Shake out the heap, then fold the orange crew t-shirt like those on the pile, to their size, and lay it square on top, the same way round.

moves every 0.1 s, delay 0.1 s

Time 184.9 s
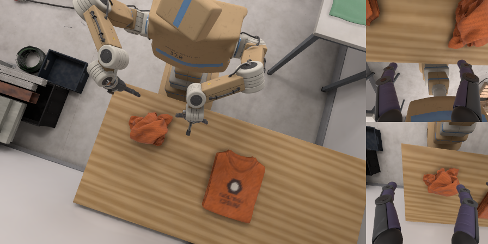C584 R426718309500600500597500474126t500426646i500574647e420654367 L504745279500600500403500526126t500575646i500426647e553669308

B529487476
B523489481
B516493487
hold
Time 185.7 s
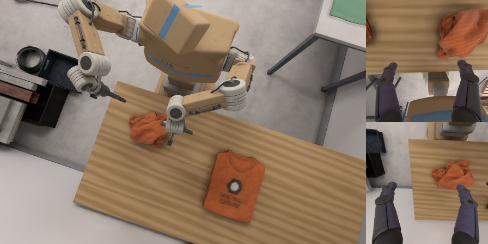C584 R415718306500600500595500468126t500426646i500574647e412654364 L491745272500600500405500532126t500575646i500426647e541669297

hold
hold
hold
L509498498500493500500
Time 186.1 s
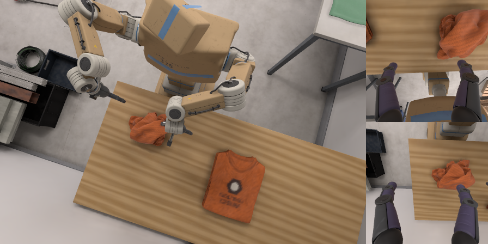C584 R415718306500600500595500468126t500426646i500574647e412654364 L491745271500600500405500532126t500575646i500426647e541669297

L516497494500485499500
L520497492501482499500e510497499
L520497492501483499500
L520496493500482499500
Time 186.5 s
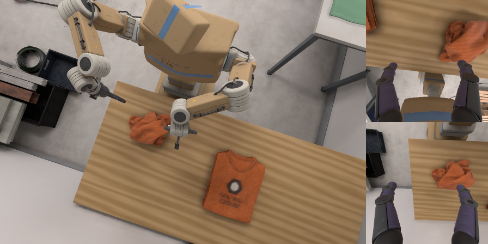C584 R415718306500600500595500468126t500426646i500574647e413654364 L498744268501600501400501508126t500575646i500426647e546668296

L519497493500483499500
L520497493500482499500e509497499
L520497493500482499500e508497500
L519496493500482499500
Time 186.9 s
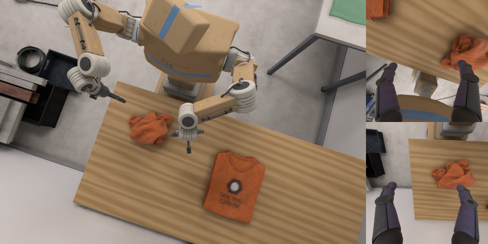C584 R415718306500600500595500468126t500426646i500574647e413654364 L506743264502600502402502482126t500575646i500426647e551667295

L519497493501483499500
L519497493501483499500e506499499
L519497493500483498500e506497501
L519496493500483498500e505499500
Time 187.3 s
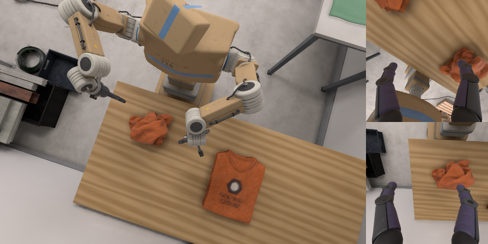C584 R415718306500600500595500468126t500426646i500574647e412654364 L514742261503600504410504457126t500575646i500426647e556666294

L519497493500483499500e506501498
L519497493500482499500
L519497493500482499500
L519497493501483499500e504499500
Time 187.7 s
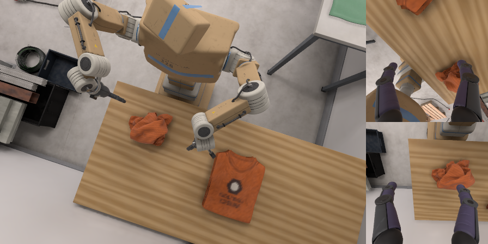C584 R415718306500600500595500468126t500426646i500574647e413654364 L522741257503600505424506435126t500575646i500426647e560667294

L519497493501483499500
L519496493500483499500
L519497493500482499500
L519497493500482498500
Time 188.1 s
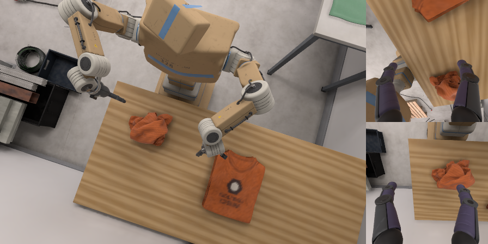C584 R415718306500600500595500468126t500426646i500574647e412654364 L530740254503600507444507418126t500575646i500426647e563667293

L519497493501483498500e498499502
L518497493501483499500
L518496494500483499500
L519497493499482500500
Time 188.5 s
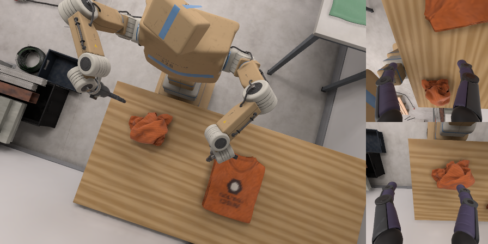C584 R415718306500600500595500468126t500426646i500574647e412654364 L537739250503600509467509406126t500575646i500426647e565666294

L519497493498483501500
L519497494498483501500
L519496494498482501500e511500501
L519497494498482501500e511500502
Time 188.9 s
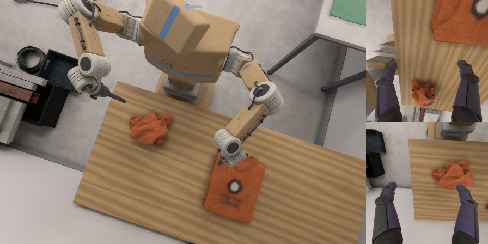C584 R415718306500600500595500468126t500426646i500574647e412654364 L545739246499600506492506400126t500575646i500426647e571667293

L518497494498483501500
L519497493498483501500
L519496493497482501500
L518497494497483501500
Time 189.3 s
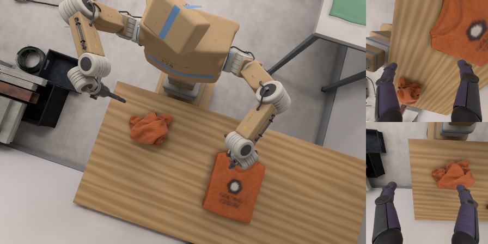C584 R415718306500600500595500468126t500426646i500574647e413654364 L553738243496600502518503402126t500575646i500426647e577668294

L518497494498483501500
L518497494498482501500
L518497494498482501500
L518496494498483501500
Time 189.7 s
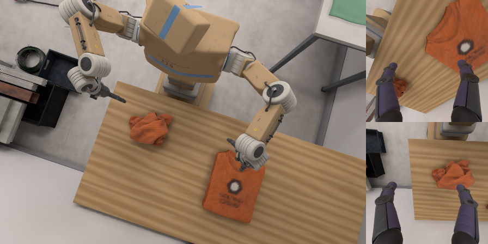C584 R415718306500600500595500468126t500426646i500574647e413654364 L561737239493600498544501410126t500575646i500426647e583669294

L518496494498483501500
L518497493498482501500
L517497494498483501500
L517497494498483501500
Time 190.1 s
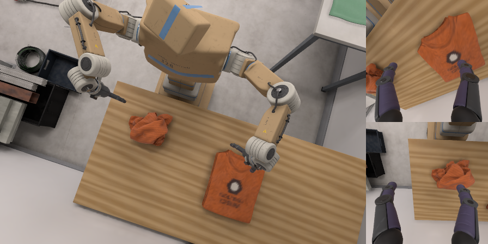C584 R415718306500600500595500468126t500426646i500574647e413654364 L569736236493600494565500424126t500575646i500426647e587671294

L517497494497483501500
L516498495497483501500
L510498498498490501500
L503498500499496500500
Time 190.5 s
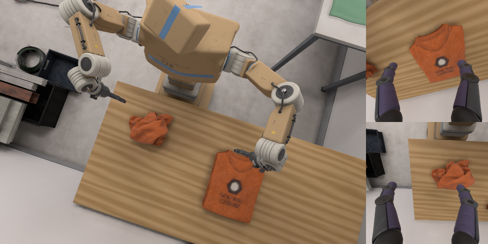C584 R415718306500600500595500468126t500426646i500574647e413654364 L576736233492599489580500440126t500575646i500426647e591672294

hold
hold
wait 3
L499498503
L499497503
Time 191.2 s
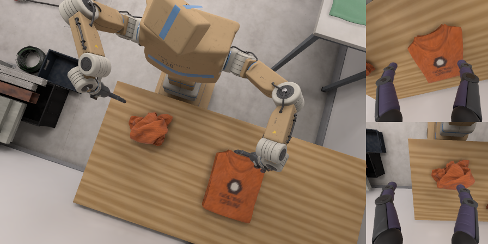C584 R415718306500600500595500468126t500426646i500574647e413654364 L575736233493599489580499440126t500575646i500426647e591672294

L499497503
hold
hold
R513512493498500500500t500503500i500497500
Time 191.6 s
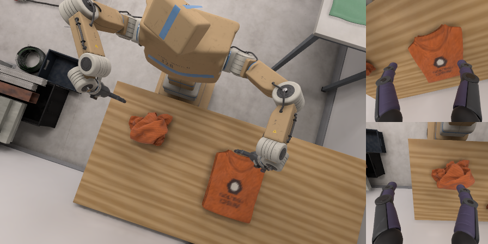C584 R415718306500600500595500468126t500426646i500574647e413654364 L575735233493599489580499440126t500575646i500426647e591672295

R528524484496500501500t500512500i500488500
R534530479495500501500t500512500
R534529479495500501500t500510499i500490499
R535529480495500501500t500507500i500490500
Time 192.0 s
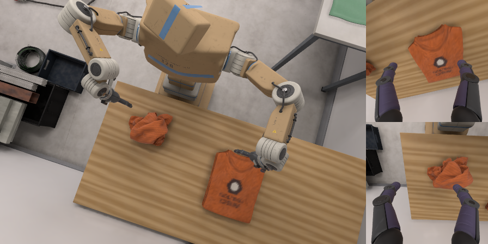C584 R426728299498600496595500468108t500437646i500562647e410659355 L575735233493599489580499440126t500575646i500426647e591672294

R535529480494499501500t500505500i500489500
R534529480494499501500t500505500i500488500e513512475
R533529480495500500500t500506500i500490500e517512475
R534529480495500500500t500507500i500496500
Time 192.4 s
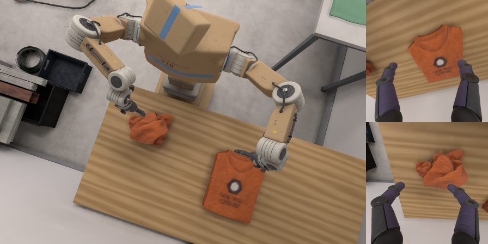C584 R441741289495599489595501469088t500445646i500549647e416664344 L575735233493599489580499440126t500575646i500426647e591672295

R532529481495499501500t500508500i500496500
R523529485496500500500t500499500i500498500
R515529489t500504500i500485499
R510528490t500502500i500499500
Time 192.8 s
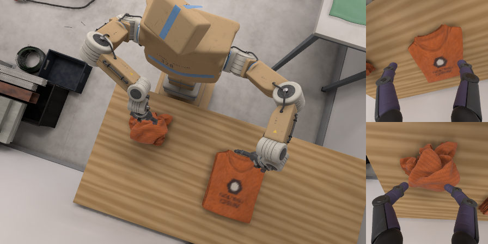C584 R453754281495599484595500469078t500450646i500545647e422671334 L576735233493599489580499440126t500575646i500426647e591672295

R509527491t500504500
R506523495t500502500
R502519499t500502500
R499517501
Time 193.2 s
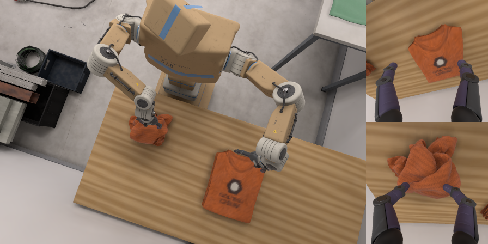C584 R456765278495599484595500469072t500454646i500543647e425677329 L575735233493599489580499440126t500575646i500426647e591672295

R498517500
R499517500
R499515500
R499509501
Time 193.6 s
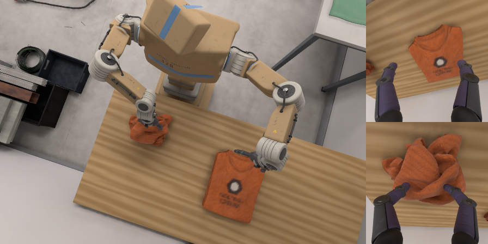C584 R456773277495599484595500469072t500455646i500544647e424682326 L575735233493599489580499440126t500575646i500426647e591672295

hold
hold
R499499502
hold
Rt500505500i500495500
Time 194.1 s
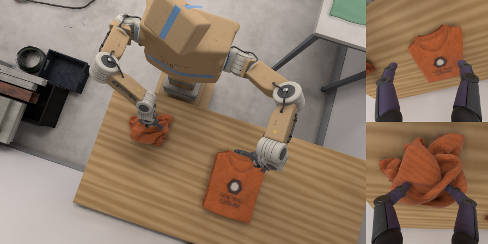C584 R456774277495599484595500469072t500455646i500544647e424682326 L575735233493599489580499440126t500575646i500426647e591672295

hold
Rt500505500i500495500
Rt500505500i500495500
Rt500505500i500495500
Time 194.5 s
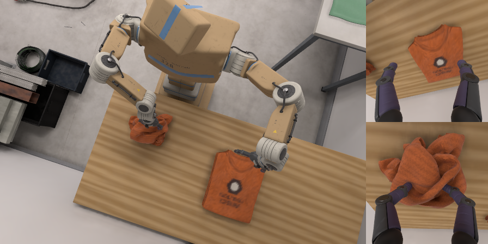C584 R456775277495599484595500469061t500461646i500539647e424682326 L575735233493599489580499440126t500575646i500426647e591672295

Rt500505500i500495500
Rt500505500i500495500
Rt500505500i500495500
Rt500505500i500495500
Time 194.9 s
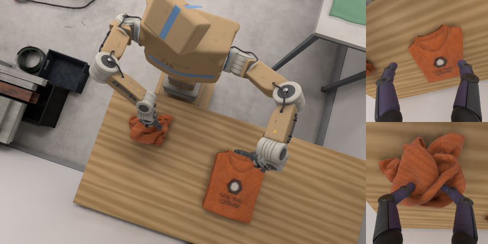C584 R456775277495599484595500469050t500467646i500534647e424682326 L575735233493599489580499440126t500575646i500426647e591672295

Rt500506500i500495500
Rt500506500i500495500
Rt500506500i500495500
Rt500506500i500494500
